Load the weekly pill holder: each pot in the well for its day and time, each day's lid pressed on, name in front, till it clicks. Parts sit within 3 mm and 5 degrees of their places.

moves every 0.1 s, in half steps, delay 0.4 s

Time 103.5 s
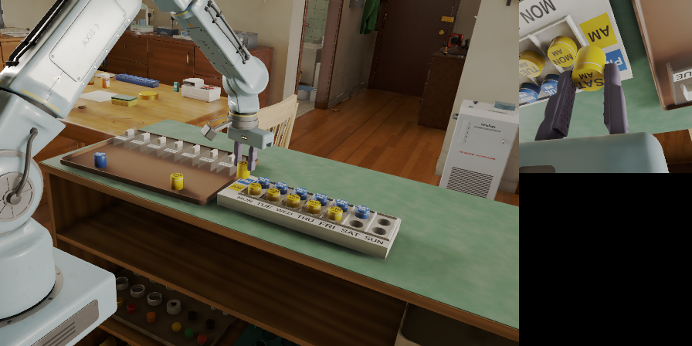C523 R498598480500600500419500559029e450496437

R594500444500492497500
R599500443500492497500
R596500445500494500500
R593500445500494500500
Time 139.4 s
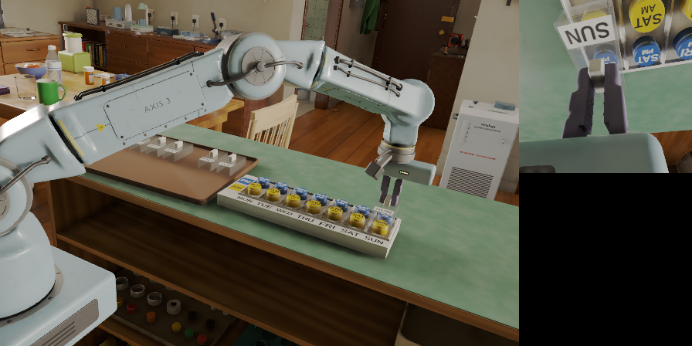C523 R572597446500600500411500545011e497529418

R500532500
R500542500
R500544500
hold
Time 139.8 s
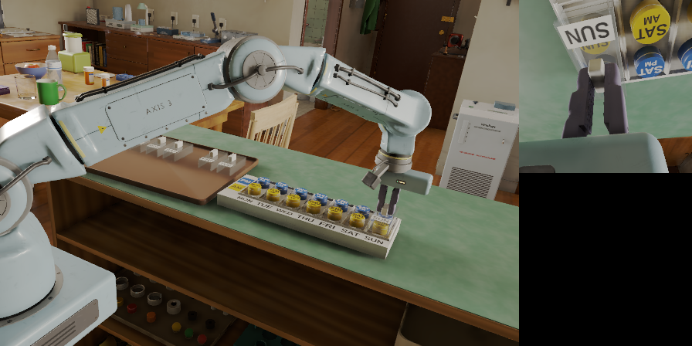C523 R571602446500600500411500546011e497531419

R500544500500500503500
hold
hold
R500520500
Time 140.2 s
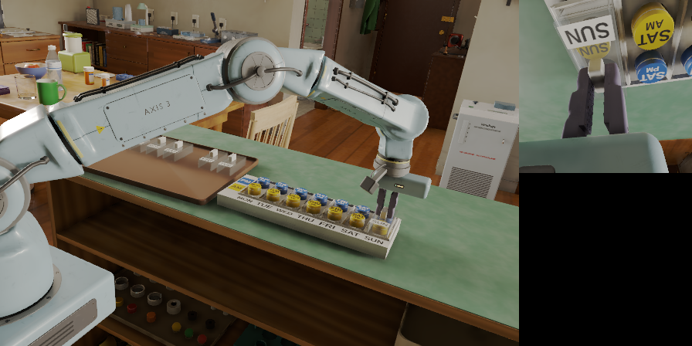C523 R571604445501600500411501546011e498531419

R500500500
R500496500
hold
hold
R500496500498500501510
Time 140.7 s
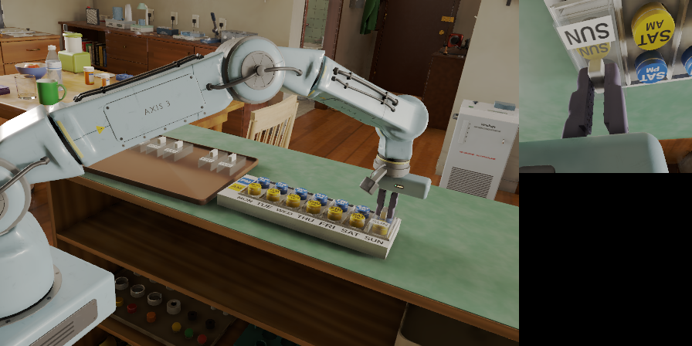C523 R571604446501600501411501546011e497531419

R500496500498500501509
hold
hold
hold
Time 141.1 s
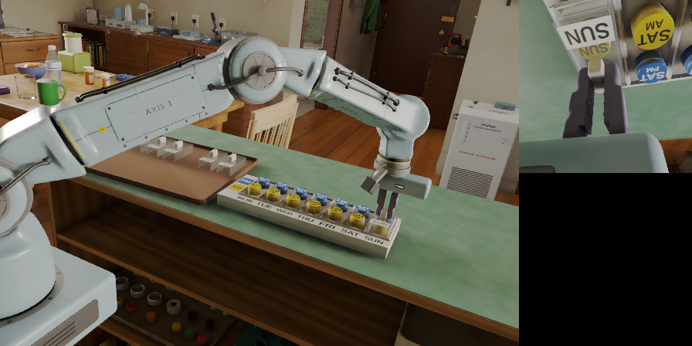C523 R571604446500600501411500546011e497531419

hold
R497482500
R491466505
R466462527e469460522
R439470551
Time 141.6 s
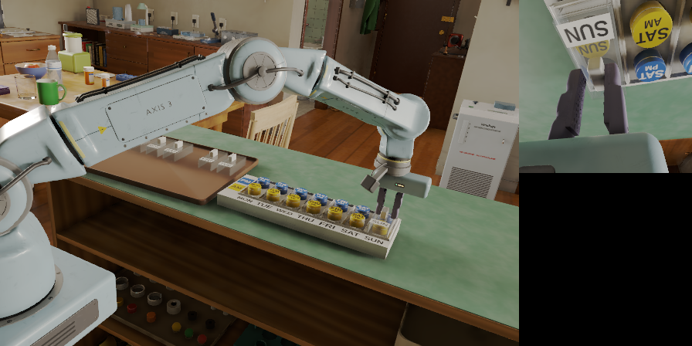C523 R571603446500600500411500546020e497531419

R419478566500498500500
R418490564
R415498567500498500500
R412500569
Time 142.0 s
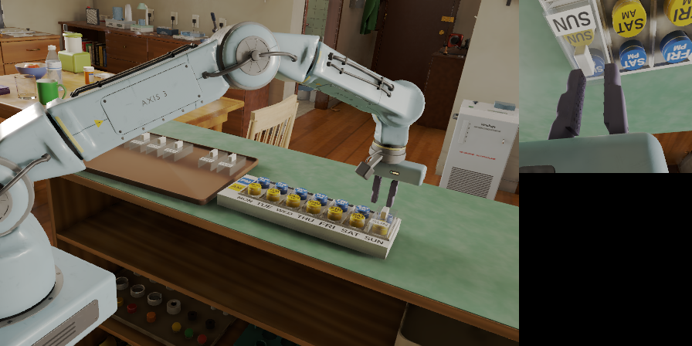C523 R566597449500600500411500546020e494526420

R413500568
R416500568
R415500569500498500500
R415500567
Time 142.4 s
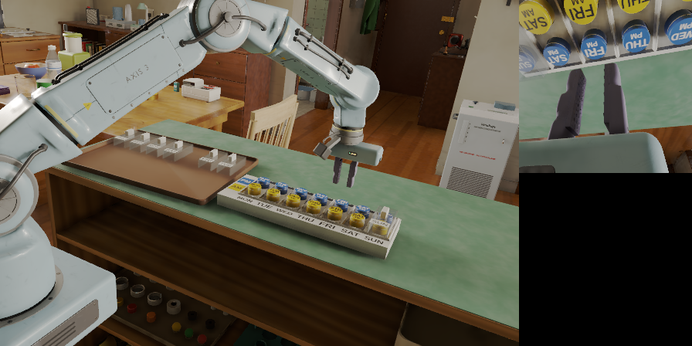C523 R547595464500600500411500545020e482514428

R415500567
R413500568500498500500
R415500569
R415500569500498503500
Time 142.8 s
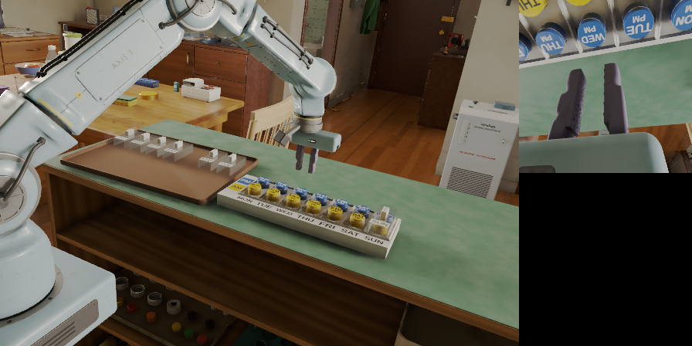C523 R530595477500600500411500545020e470508436

R415500567
R413500568500498500500
R415500567e445506535
R416500568e447510536
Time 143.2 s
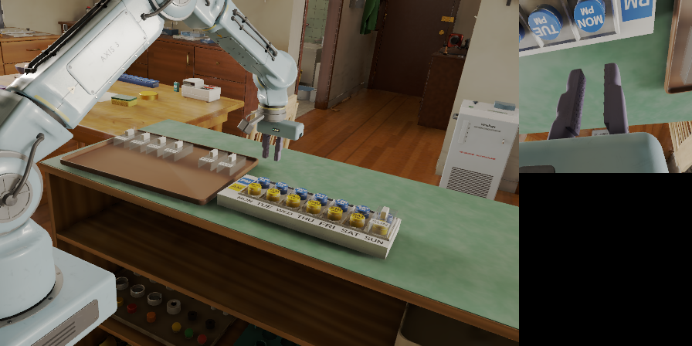C523 R509595493501600500410501543020e458505442

R415500569
R415500567500498500500
R413502568
R413504568501498502500
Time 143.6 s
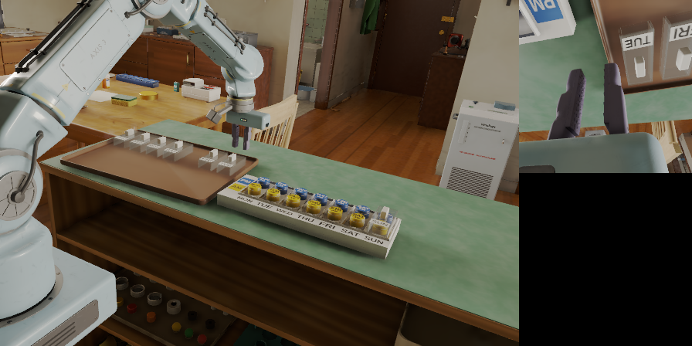C523 R490595508500600500410500543020e447506449

R415508567
R418512567500498500500
R421524564
R425534557
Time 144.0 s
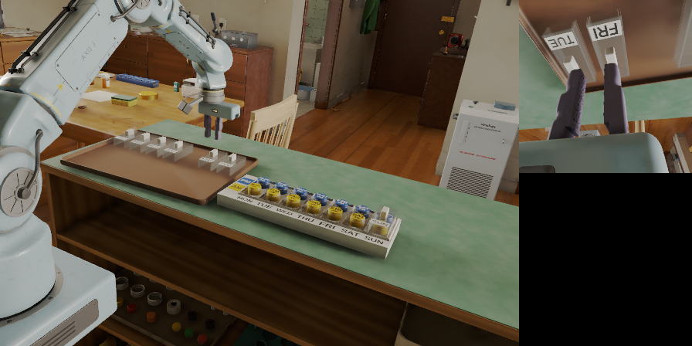C523 R470595522500600500409500542020e436509456

R451538538
R476534518
R494520505
hold
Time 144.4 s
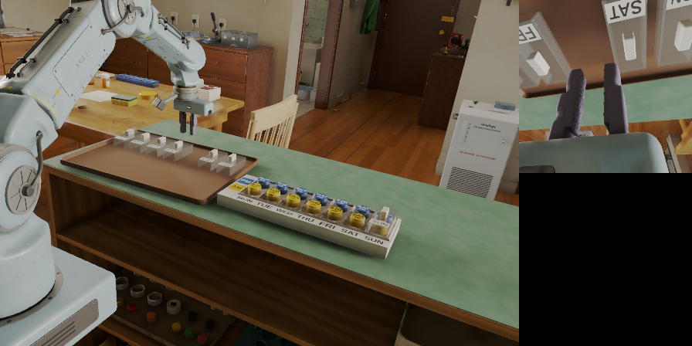C523 R452599536500600500409500541020e427517464

hold
hold
R501500502
hold
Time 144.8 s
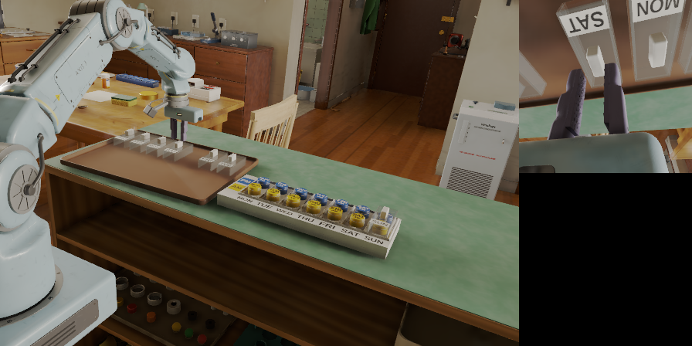C523 R447605540500600500409500541020e424524468

R500506500500498500500
R500514500
R503522500
R504526499
R503522497500500500488
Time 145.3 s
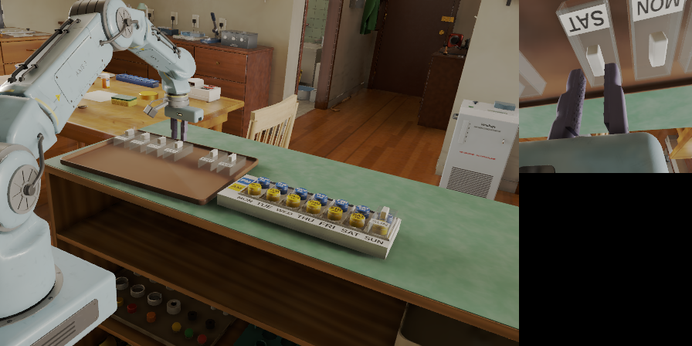C523 R447605540500600500409500540020e424524468

R504512499
hold
hold
hold
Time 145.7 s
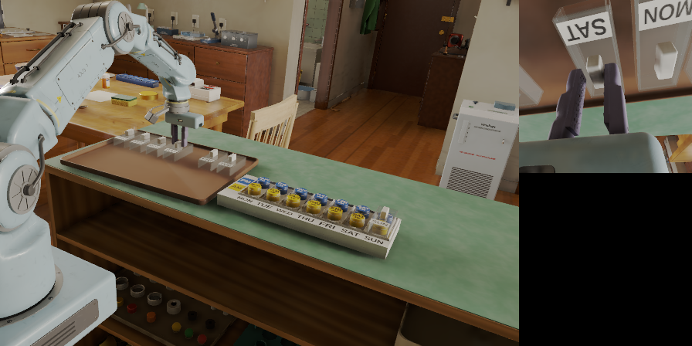C523 R448610540500600500408500540020e425526469

hold
hold
hold
R500500500500500500495
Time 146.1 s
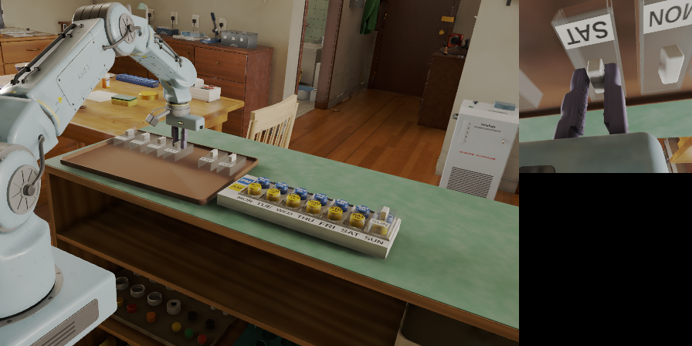C523 R448610540500600500408500540012e425527469

hold
hold
R502484499
R508466493
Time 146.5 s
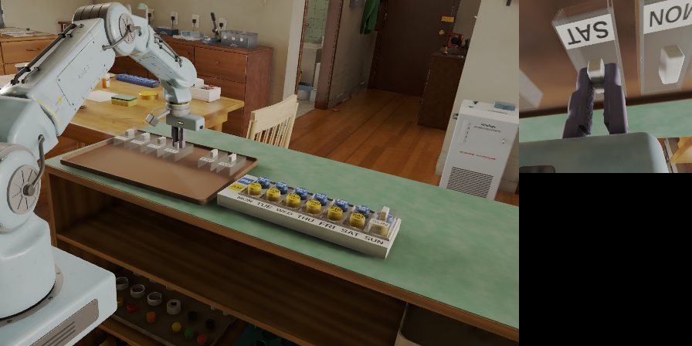C523 R448610540500600500408500540011e425527469

R530450476
R552446457500502500500
R571456441
R578474437
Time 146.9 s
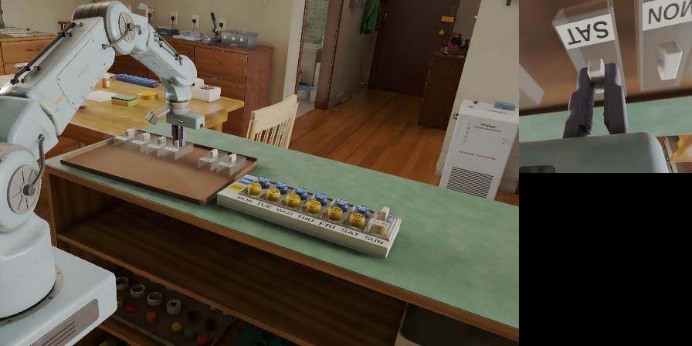C523 R448608540500600500408500540011e425526469

R581486434
R582492433500502500500
R584496432e537478470
R585498431
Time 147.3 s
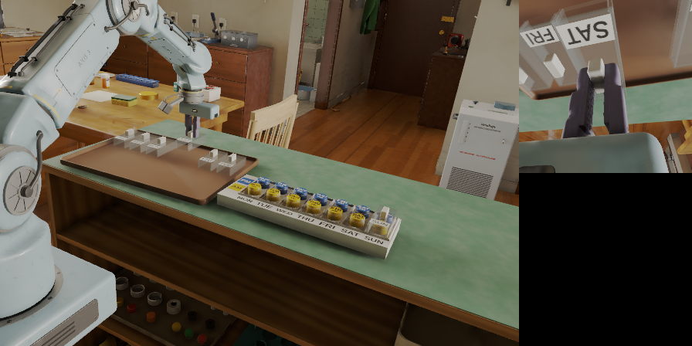C523 R461598530500600500409500541011e430516462

R583500430500502500500
R584500432
R581500434
R582500433499502498500
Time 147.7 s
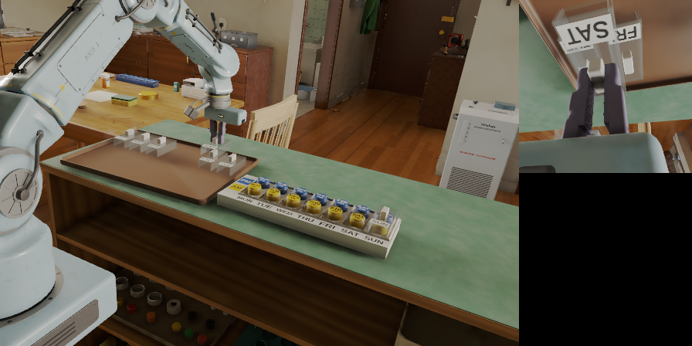C523 R479597515500600500409500541011e439509455

R584500432
R584500432
R584498432
R584500432500502500500
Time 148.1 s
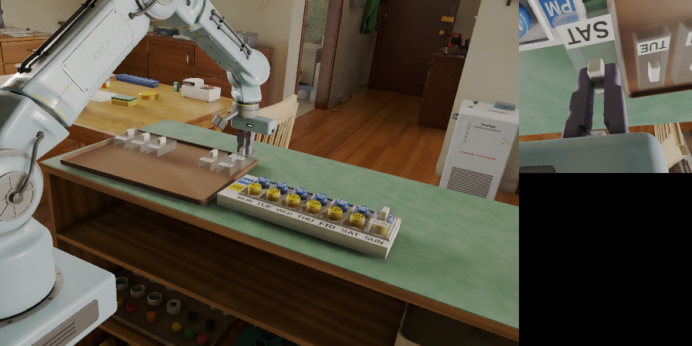C523 R498597501500600501409500542011e450506448

R581500434
R584500432500502500500
R584500432
R584502432
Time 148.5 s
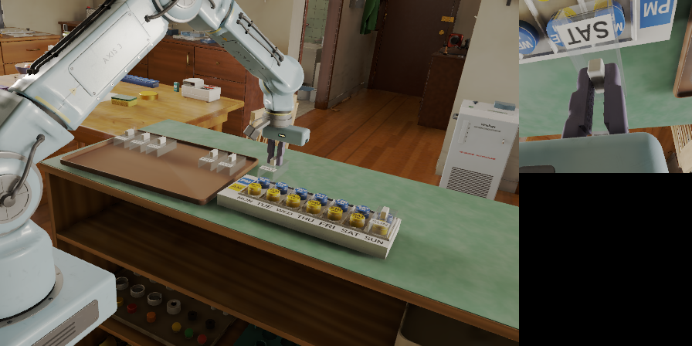C523 R517597486500600500410500543011e461506441

R582500433499502498500
R583500430
R581500432500502500500
R577500436
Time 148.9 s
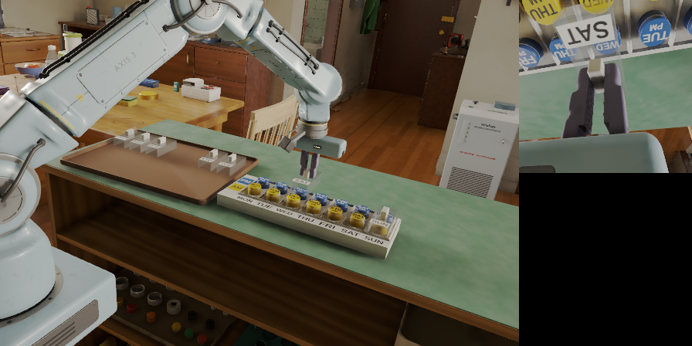C523 R535597471500600500410500544011e472509434

R557500456
R537500470
R518500487
R505500496
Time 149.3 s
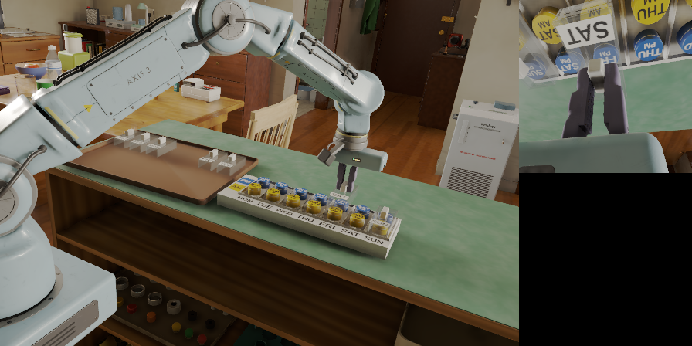C523 R554597456500600500411500545011e483515426

hold
hold
R500518500500502500500
R500536503
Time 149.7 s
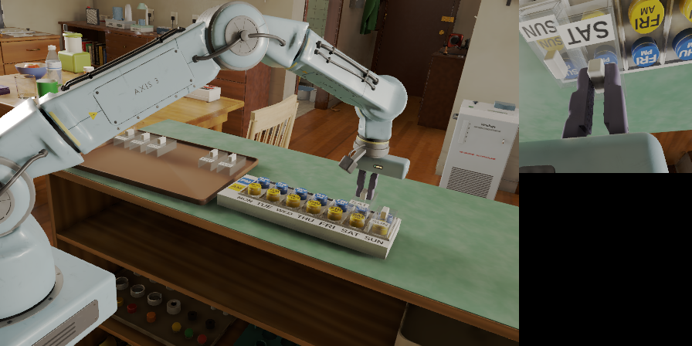C523 R561597451500600500411500545011e489519422

R500536503
R500526500
R499532498
R500542500e505518512
